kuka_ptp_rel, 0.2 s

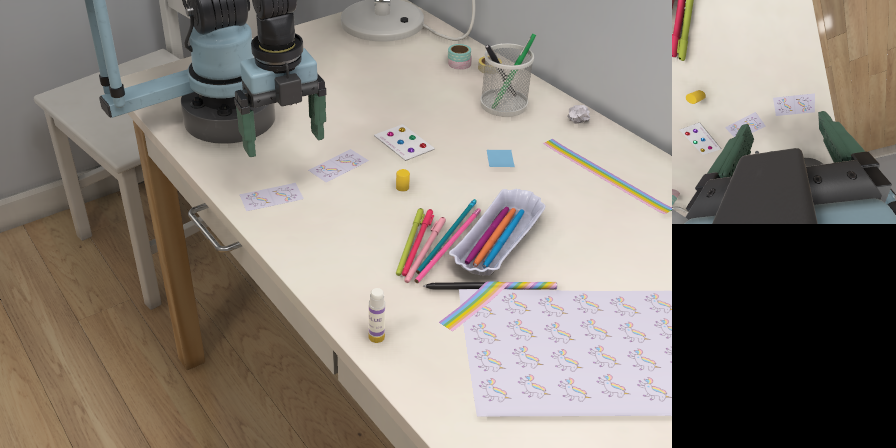R joints 7 -13 121 0 90 2, 255 -31 111, 0 0 -100, -17 -99 0, 94. Camera 1207 -529 802, -67 41 -62, 54 84 -2

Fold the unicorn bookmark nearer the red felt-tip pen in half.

PTP_REL {A1 2.96, A2 8.80, A3 14.61, A4 0.39, A5 0.26, A6 -0.83}
